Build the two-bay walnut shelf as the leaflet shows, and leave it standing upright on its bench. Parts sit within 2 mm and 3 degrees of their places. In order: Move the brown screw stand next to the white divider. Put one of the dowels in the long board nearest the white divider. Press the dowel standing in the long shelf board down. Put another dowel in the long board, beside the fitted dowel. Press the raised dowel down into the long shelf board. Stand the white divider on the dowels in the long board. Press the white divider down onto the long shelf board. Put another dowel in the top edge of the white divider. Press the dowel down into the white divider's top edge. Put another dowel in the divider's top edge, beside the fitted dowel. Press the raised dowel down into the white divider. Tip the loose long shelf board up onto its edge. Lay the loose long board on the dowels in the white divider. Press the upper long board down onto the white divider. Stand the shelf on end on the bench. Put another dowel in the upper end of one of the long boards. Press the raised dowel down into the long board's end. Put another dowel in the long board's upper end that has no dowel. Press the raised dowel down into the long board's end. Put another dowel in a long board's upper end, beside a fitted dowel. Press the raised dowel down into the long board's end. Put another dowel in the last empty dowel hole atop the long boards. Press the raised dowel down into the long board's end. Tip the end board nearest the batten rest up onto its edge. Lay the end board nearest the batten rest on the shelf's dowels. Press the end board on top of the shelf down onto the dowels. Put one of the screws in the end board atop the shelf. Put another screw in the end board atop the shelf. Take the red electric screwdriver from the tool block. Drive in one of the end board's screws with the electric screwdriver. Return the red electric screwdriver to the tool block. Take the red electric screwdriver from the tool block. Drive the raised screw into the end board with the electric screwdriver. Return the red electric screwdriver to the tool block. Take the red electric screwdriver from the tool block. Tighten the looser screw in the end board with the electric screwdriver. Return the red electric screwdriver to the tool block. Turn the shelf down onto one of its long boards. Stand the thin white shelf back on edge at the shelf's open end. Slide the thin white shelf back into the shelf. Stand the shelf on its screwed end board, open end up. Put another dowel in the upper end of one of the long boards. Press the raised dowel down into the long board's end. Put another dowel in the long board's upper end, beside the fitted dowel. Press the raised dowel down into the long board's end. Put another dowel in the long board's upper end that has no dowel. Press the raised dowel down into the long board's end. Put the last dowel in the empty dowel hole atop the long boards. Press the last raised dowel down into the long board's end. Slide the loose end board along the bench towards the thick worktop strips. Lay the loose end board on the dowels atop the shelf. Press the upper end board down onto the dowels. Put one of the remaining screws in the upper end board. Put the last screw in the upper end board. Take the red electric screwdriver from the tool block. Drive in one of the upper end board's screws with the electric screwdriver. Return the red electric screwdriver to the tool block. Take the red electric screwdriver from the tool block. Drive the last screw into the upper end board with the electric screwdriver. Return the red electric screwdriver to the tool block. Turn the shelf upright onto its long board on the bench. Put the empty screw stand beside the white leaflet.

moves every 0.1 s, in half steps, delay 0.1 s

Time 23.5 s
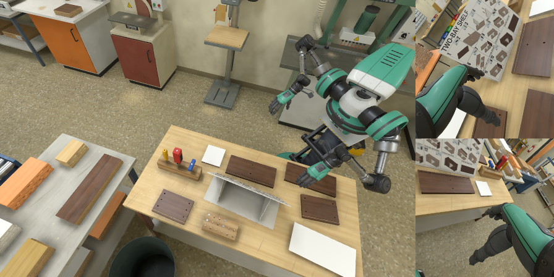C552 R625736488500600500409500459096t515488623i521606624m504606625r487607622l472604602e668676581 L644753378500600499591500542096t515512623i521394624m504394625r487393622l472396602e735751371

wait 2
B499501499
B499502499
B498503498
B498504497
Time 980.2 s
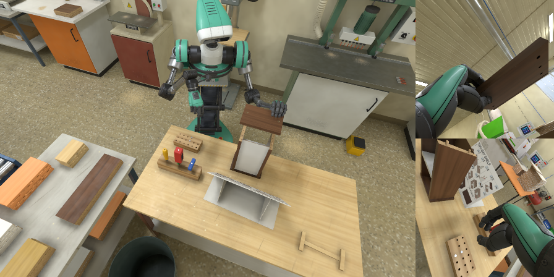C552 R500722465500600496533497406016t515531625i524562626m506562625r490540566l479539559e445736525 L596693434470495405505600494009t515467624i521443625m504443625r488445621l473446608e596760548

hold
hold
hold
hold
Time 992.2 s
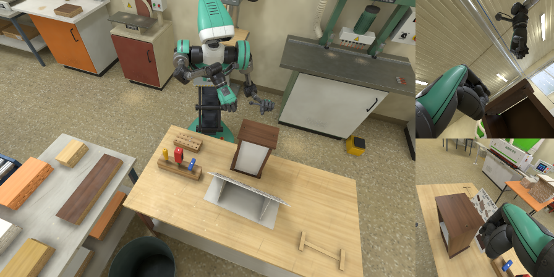C552 R542689441532595500533489406000t521544581i517548625m506544574r490540566l478539560e472693517 L589717461470500405508600498000t521456581i517452624m506456574r490460566l478461560e596774581

B503501502
B510502506
B518504512
B525506517
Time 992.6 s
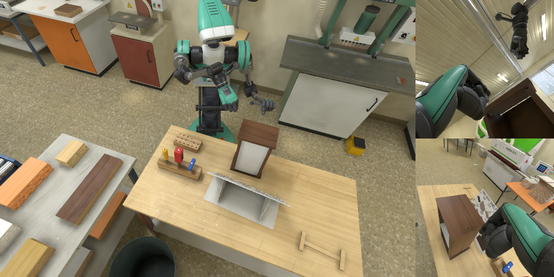C552 R546688438533595500535488407000t521544581i517548625m506544574r490540566l478539560e475693512 L592716459472500404508600497000t521456581i517452624m506456574r490460566l478461560e598774578

B527507518
B525506516
B517504511
hold
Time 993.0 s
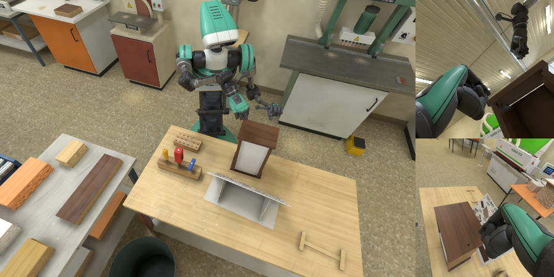C552 R557689427532595503539489409000t521544581i517548625m506544574r490540566l478539560e481693500 L602717451476500403508600498000t521456581i517452624m506456574r490460566l478461560e601774572

hold
hold
hold
hold
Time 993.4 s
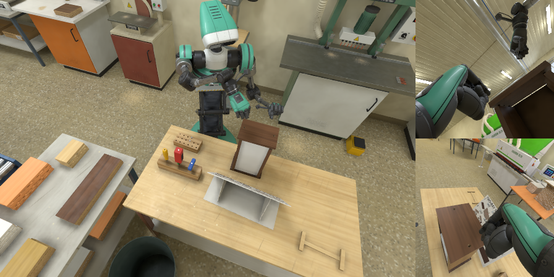C552 R556688429532595502539488409000t521544581i517548625m506544574r490540566l478539560e482693500 L601716452476500403508600498000t521456581i517452624m506456574r490460566l478461560e601774572

hold
hold
hold
hold
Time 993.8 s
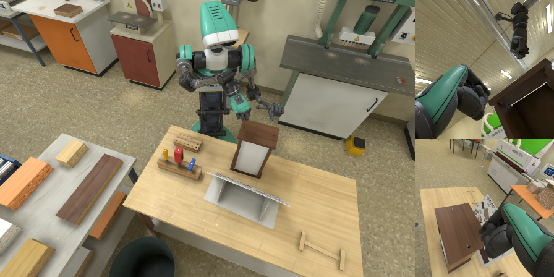C552 R557689429532595502539489409000t521544581i517548625m506544574r490540566l478539560e482693500 L601717452476500403508600498000t521456581i517452624m506456574r490460566l478461560e601774572

hold
R500502500 L500496498
R503512506494498503500 L501478494495502493500
R504524513487496508500 L499454490488504486500
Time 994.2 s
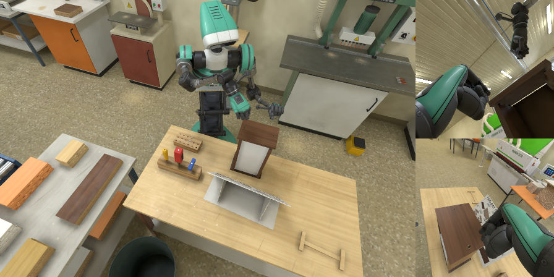C552 R557690429531595501540487409000t521544581i517548625m506544574r490540566l478539560e481695500 L601715451475499403510599497000t521456581i517452624m506456574r490460566l478461560e602774571

R507538521478496511500 L498428482483506478500
R511548526474494515500 L497416473484506472500
R510552528474494517500 L497426463494506469500
R510550528474494515500 L496444457508504471500
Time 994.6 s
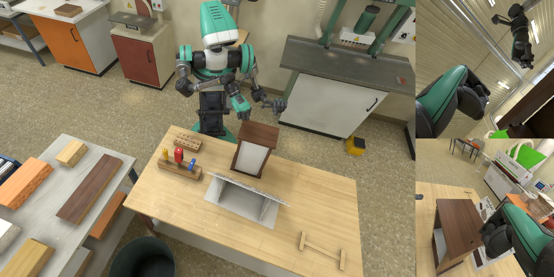C552 R558699433522596484545476414000t521544581i517548625m506544574r490540566l478539560e475705498 L601699445470495405528595486000t521456581i517452624m506456574r490460566l478461560e613766559

R509540523478494511500 L495466459522500475500
R506530519485496510500 L495484465529498480500e590418494
R503514510 L494492469532498484500
R501504504 L494494473534500486500
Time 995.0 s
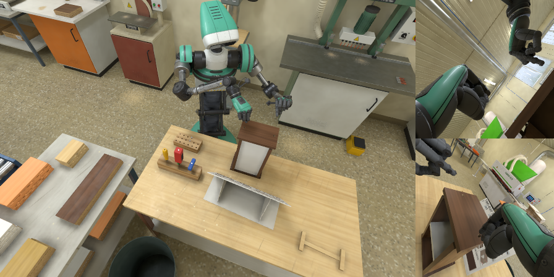C552 R560706437516595473549469419000t521544581i517548625m506544574r490540566l478539560e471710498 L600695437471517406543590503000t521456581i517452624m506456574r490460566l478461560e632748555

L495496477536500489500
L497498479538500491500
L499500480537500493500
L500500482537500493500
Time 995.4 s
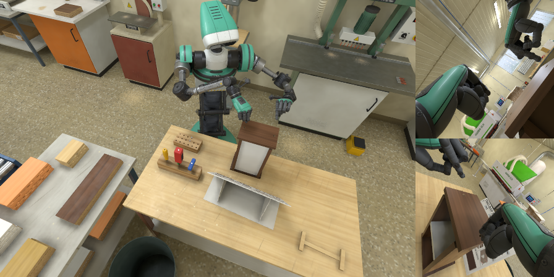C552 R560706437516595474549469418000t521544581i517548625m506544574r490540566l478539560e472710498 L599695433473543414549583526000t521456581i517452624m506456574r490460566l478461560e644725555

L500500482537500493500
L498502482537500493500
L496506481537500493500
L496506481537502493500
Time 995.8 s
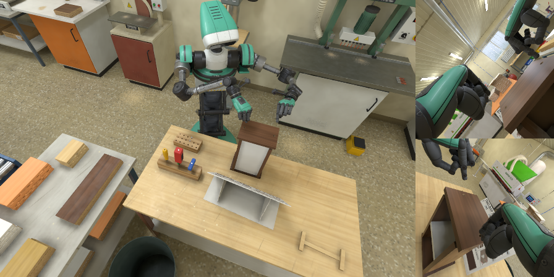C552 R560706437516595474549469418000t521544581i517548625m506544574r490540566l478539560e472710498 L600697429476566428553571547000t521456581i517452624m506456574r490460566l478461560e643714549

L498508484535502495500
L498510484535502495500
L498512484537502495500
L496514483537502493500
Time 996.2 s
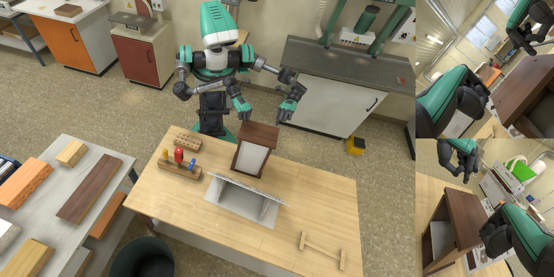C552 R560706437516595474549469418000t521544581i517548625m506544574r490540566l478539560e472710498 L600700426478583449556554563000t521456581i517452624m506456574r490460566l478461560e638709539

L496516483535502495500
L498518486533502494500
L499516490529502496500
L499510494521502497500
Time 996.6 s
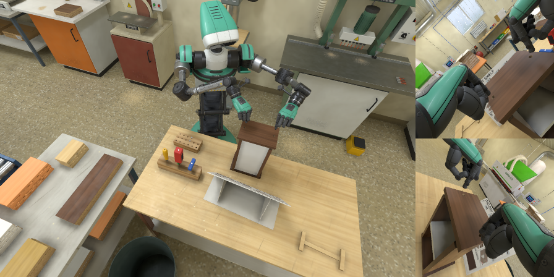C552 R560706437516595474549469418000t521544581i517548625m506544574r490540566l478539560e472710498 L599704424480594471559535573000t521456581i517452624m506456574r490460566l478461560e630703529

L499506496510502497500
L500500500504500499500
hold
hold
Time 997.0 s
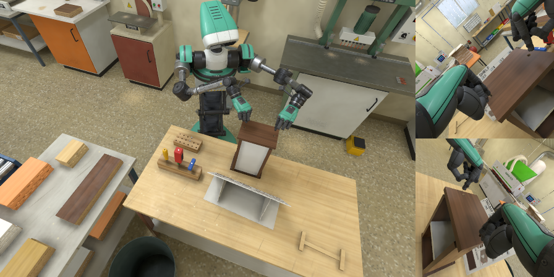C552 R560706437516595474549469418000t521544581i517548625m506544574r490540566l478539560e472710498 L599705424481595476560531574000t521456581i517452624m506456574r490460566l478461560e628701527

R500518502 L504518501
R500534502 L508536501
R500538500 L508540499
R500528500 L504530499
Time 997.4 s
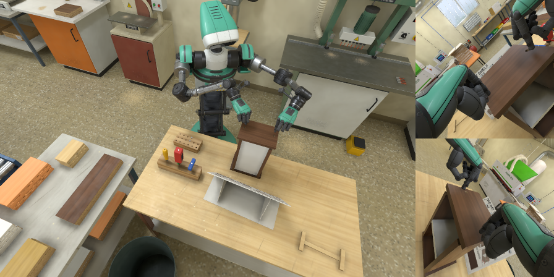C552 R560711437516595474549469419000t521544581i517548625m506544574r490540566l478539560e470713498 L600711424481595476560531574000t521456581i517452624m506456574r490460566l478461560e629704529

R500526498 L500526498
R501530496 L501530496
R503536492 L499536492
R503540490 L499540490
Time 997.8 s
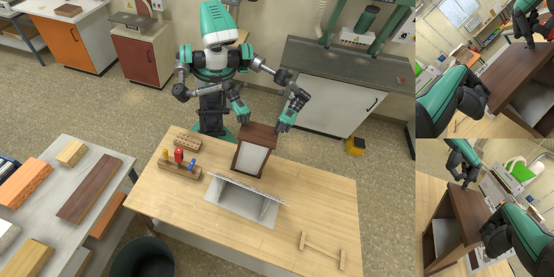C552 R560712437517594472549467419000t521544581i517550625m506544574r490540566l478539560e470715498 L601712424480595474559533574000t521456581i517451625m506456574r490460566l478461560e630705529

R504542488i500498499 L499542490
R506546487i501497499 L497546490
Ri501496499 L498546488
Ri501497499
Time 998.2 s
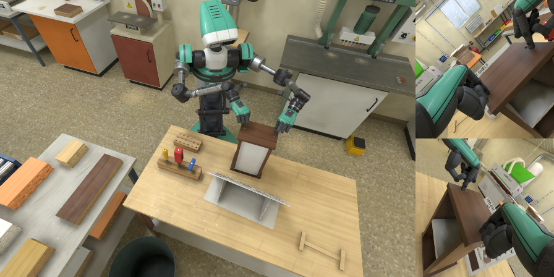C552 R559713438518594471548466419000t521544581i517550625m506544574r490540566l478539560e469716499 L601713424480594473559534574000t521456581i517451625m506456574r490460566l478461560e630706529

Ri501496499
Li500503499
hold
R506546485i501496499 L498546486
R506548483i501495498 L498548484
R508548483
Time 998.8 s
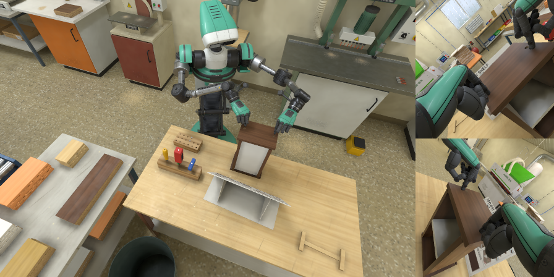C552 R559713437518594471548466420000t521544581i517550625m506544574r490540566l478539560e469716499 L601713424480594473559534574000t521456581i517452625m506456574r490460566l478461560e630706529

R508550483i501494498 L500550486
R506552485i501496499
R506552487i501496499 L498550488
Ri501494498 Li501503499
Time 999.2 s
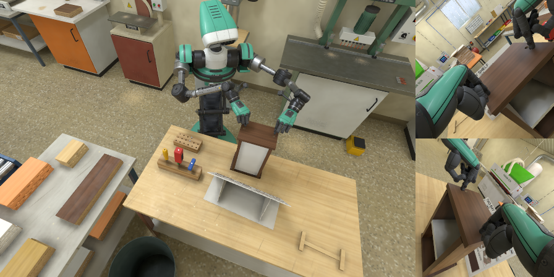C552 R559713437518594471548465420000t521544581i517549625m506544574r490540566l478539560e469716499 L601713424479594473559534573000t521456581i517451625m506456574r490460566l478461560e630706529

Ri501494498 L498550486
hold
R506550485
hold
Li501504498
R506546485 L498548486
R506528489e500494500 L498530488i501505498
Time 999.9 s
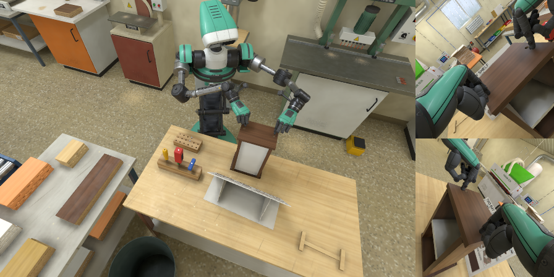C552 R560713437518594471548465420000t521544581i517549625m506544574r490540566l478539560e469716499 L601713424479594473559534573000t521456581i517451625m506456574r490460566l478461560e630706529

R503506490 L499508492i501506498
R503486494 L499488496i501505498
R500470502i501495498 L500470502i501504498
R497468508i500499500 L499468506i500500501
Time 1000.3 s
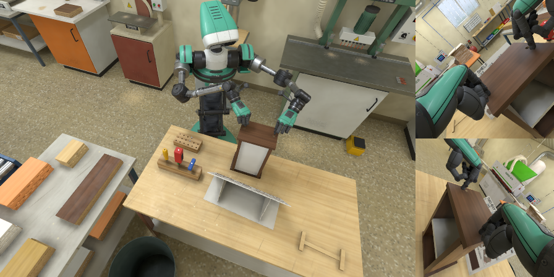C552 R560712436516595474549469418000t521544581i518545624m506544574r490540566l478539560e470712498 L601712423480595476559531574000t521456581i518456623m506456574r490460566l478461560e629704528

Ri499503501 Li499496502
hold
hold
Ri500502501
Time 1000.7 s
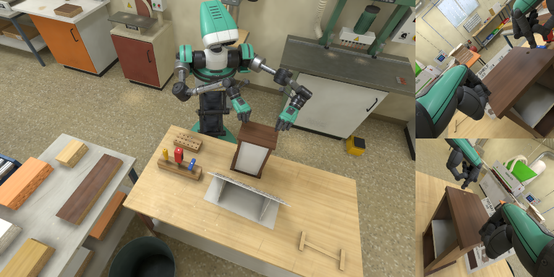C552 R559708437516595474549469419000t521544581i517546624m506544574r490540566l478539560e471711498 L600708424481595476560531574000t521456581i517452625m506456574r490460566l478461560e629703528

hold
R500502500 L498502502
L498502500
hold
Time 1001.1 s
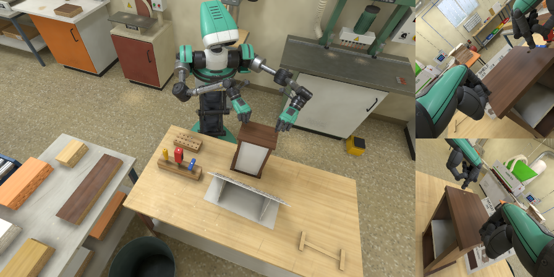C552 R560709437516595474549469418000t521544581i518548625m506544574r490540566l478539560e471711498 L600708424481595476560531574000t521456581i517452625m506456574r490460566l478461560e629703528

R500502498
hold
hold
R492506481 L492506481
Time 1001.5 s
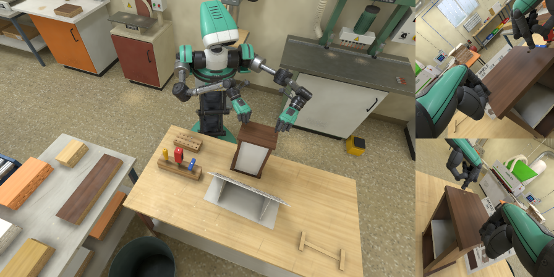C552 R560709437516595474549469418000t521544581i518548625m506544574r490540566l478539560e471711498 L600709424481595476560531574000t521456581i517452625m506456574r490460566l478461560e628703528

R485512462 L487512462
R480518453 L482520455
R483522457 L483524459
R491524475 L491526475
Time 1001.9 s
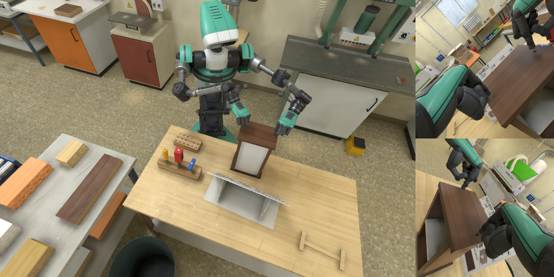C552 R557711429516595474549470418000t521544581i518548625m506544574r490540566l478539560e471712498 L598712416480595477560531574000t521456581i517452625m506456574r490460566l478461560e620701521

R499524490 L499524490
R503528496 L503528496
R503534492 L503534492i500498501
R506538489 L502540488502500498500
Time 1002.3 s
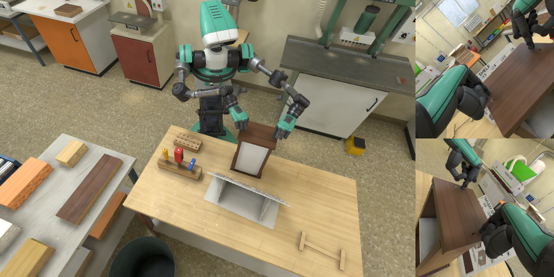C552 R556713428517595472549468419000t521544581i517549625m506544574r490540566l478539560e470714498 L597713415480595475559532574000t521456581i517452625m506456574r490460566l478461560e619702521

R506542487 L500544488
R506544487i500498499
hold
hold
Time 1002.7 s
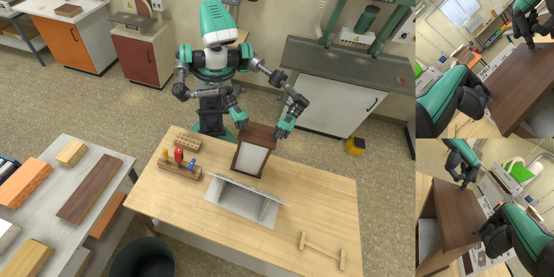C552 R556713428518594471549466419000t521544581i517549625m506544574r490540566l478539560e470714498 L597713415480594473559534574000t521456581i517452625m506456574r490460566l478461560e620703521

R506546485i500499500 L500546486
R506548485i499500500 L500548484
R506550483i500499500 L500550482
R507550481i500497499 L502552482
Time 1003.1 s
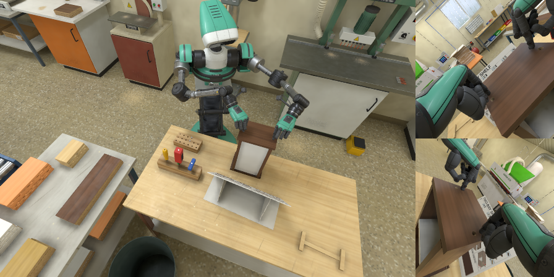C552 R556713428518594471549466420000t521544581i517549625m506544574r490540566l478539560e470714498 L597713415480594473559534573000t521456581i517453624m506456574r490460566l478461560e619703520

R508552483i500498499
L502554484i499498501
R506552485 L502554486
R506552487i499500500 L500556486
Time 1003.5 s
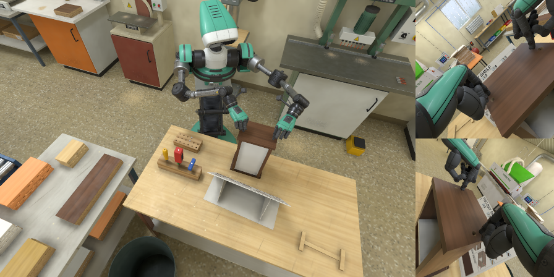C552 R556713427518594471548466420000t521544580i517548624m506544574r490540566l478539560e470714498 L597713415479594473559534573000t521456581i517452625m506456574r490460566l478461560e619703521

L500556484
R506552483
Ri500499500
Ri500498500
hold
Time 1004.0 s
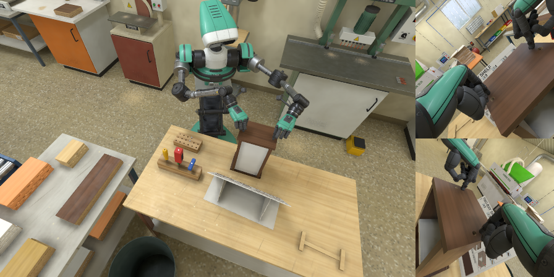C552 R556713428518594471548465420000t521544581i517549625m506544574r490540566l478539560e470715498 L597713415479594472559534573000t521456581i517451625m506456574r490460566l478461560e620703521

Ri500497499 Li500501500
R506550483 L500552482
R506532487i501496499 L500532486
R504508488 L500508488
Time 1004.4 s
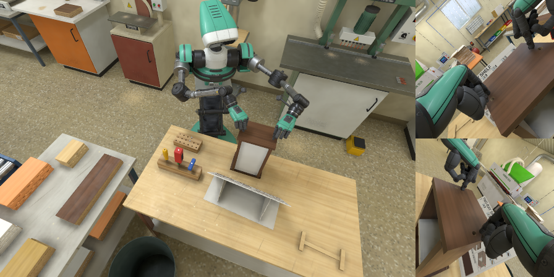C552 R556713428518594471549466420000t521544581i517549625m506544574r490540566l478539560e470714498 L597713415479594473559534573000t521456581i517452625m506456574r490460566l478461560e619703521

R503486492 L501488494
R500470500i500497499 L502470500
R499468508i499500500 L499468508
Ri499502501
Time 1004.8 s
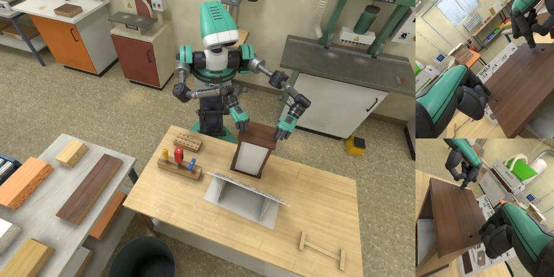C552 R556710426516595474549469418000t521544580i518545624m506544574r490540566l478539560e472711498 L597710414481595476560531574000t521456581i517453624m506456574r490460566l478461560e618699520

R499498506 L499498504
hold
hold
hold
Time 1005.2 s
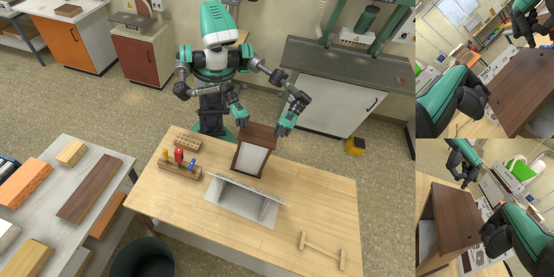C552 R556708427516595474549469418000t521544580i517547624m506544574r490540566l478539560e472710498 L597708415481595476560531574000t521456581i517453624m506456574r490460566l478461560e618699520

hold
L497498504
R499500504e492496499 L497500504
R500500502 L500502502
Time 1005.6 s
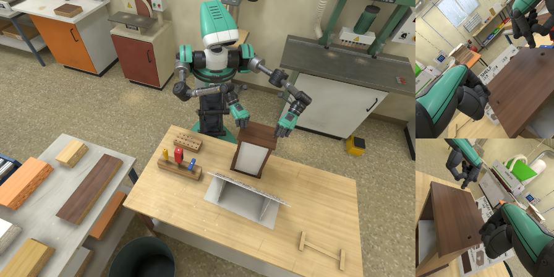C552 R556708428516595474549469418000t521544580i517547624m506544574r490540566l478539560e471710498 L597708415481595476560531574000t521456581i517453624m506456574r490460566l478461560e619699520

hold
hold
hold
R505506521 L507506521
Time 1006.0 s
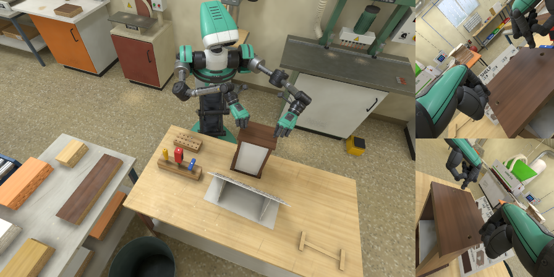C552 R556708428516595474549469418000t521544580i517547624m506544574r490540566l478539560e471710498 L597708415481595476560531574000t521456581i517453624m506456574r490460566l478461560e619699520

R513514540 L515514538
R516520547 L518520545
R517522541 L515522540
R509526521 L509524523
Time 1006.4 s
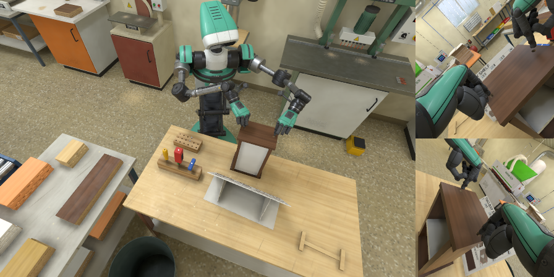C552 R559711435516595473549469419000t521544580i517547624m506544574r490540566l478539560e470713498 L600711422481595475559531574000t521456581i517453624m506456574r490460566l478461560e629705528

R504528503 L501526504
R501526494 L499526496
R501532492i500502501 L499532492
R503536490 L499536490
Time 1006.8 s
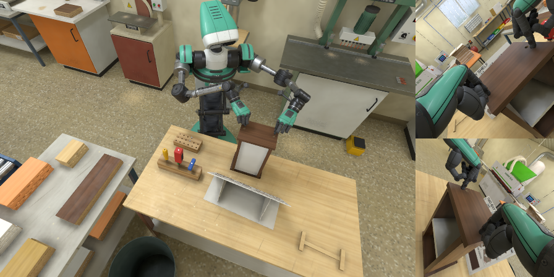C552 R559713437517595472549467419000t521544580i517547624m506544574r490540566l478539560e469715498 L601713424480595474559533574000t521456581i517452625m506456574r490460566l478461560e630706529

R504542486 L498540488
L498542488
hold
hold
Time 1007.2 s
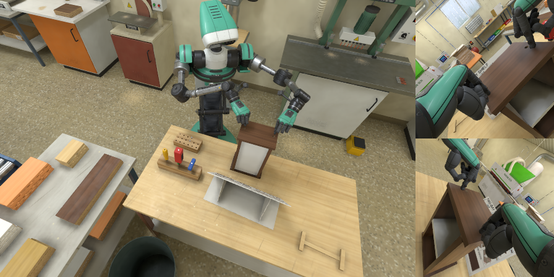C552 R559713438518594471549466419000t521544581i517549625m506544574r490540566l478539560e469716498 L601713424480594473559534574000t521456581i517452625m506456574r490460566l478461560e630706529

R506544485 L498544486
R506546483 L498546484i500499500
R507548481i500499500 L498548484
R507550481 L498550484
R507552481
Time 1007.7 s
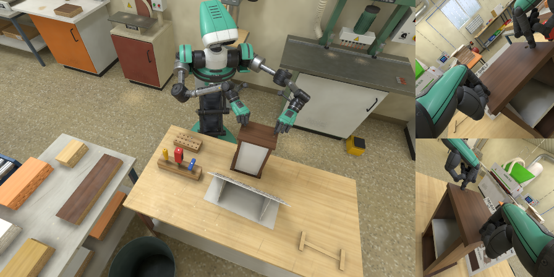C552 R559713437518594471548466420000t521544581i517547624m506544574r490540566l478539560e469716498 L601713424480594473559534573000t521456580i517453624m506456574r490460566l478461560e630707529

R506552483i500501500 L498552484
R506552485i500502501 L498552486
R506552485i500501500 L498554488
Li500497501
R506552483i500501500 L498552484
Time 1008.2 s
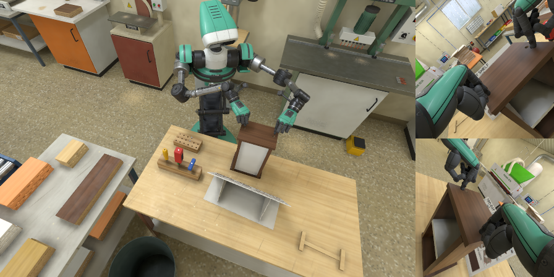C552 R559713437518594471548465420000t521544580i517548624m506544574r490540566l478539560e469716498 L601713424480594472558534573000t521456580i517452624m506456574r490460566l478461560e630707530

Li500497501
L496552483
hold
R506552483
hold
R507552481
L498552482
R506554483 L498554484
R506554485 L496554485
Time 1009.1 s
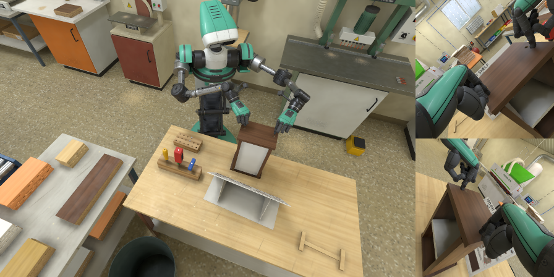C552 R559713437518594471548465420000t521544581i517547624m506544574r490540566l478539560e469716498 L601713424480594472559534573000t521456580i517452625m506456574r490460566l478461560e630707529

Li500497501
R506554483i500502500 L496554481i500497501
Ri500503500
Li499496501
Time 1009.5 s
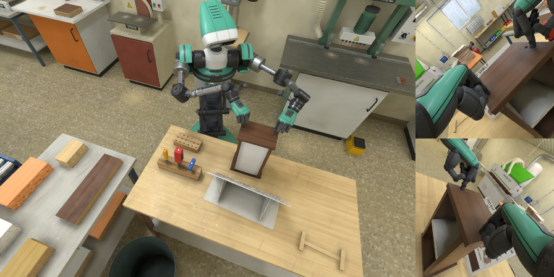C552 R559713437518594471548465420000t521544581i517548624m506544574r490540566l478539560e469716498 L601713424480594472559534573000t521456581i517451625m506456574r490460566l478461560e630707529

hold
Ri499503500
R506550483i499504501 L496550483i499495501
R506530485 L496530485i499494501
R504508488i499505501 L495508489
R503486492 L497486492i499494501
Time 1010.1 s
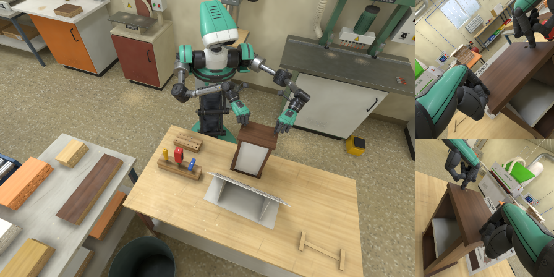C552 R560713437517595473549468419000t521544581i517547624m506544574r490540566l478539560e470715498 L601713424480595475559532574000t521456581i517452624m506456574r490460566l478461560e630706529

R500468498 L498468498
R497466504 L499468504i500498501
Ri500502501 L497484508i500501500
Ri500501500 Li500502499
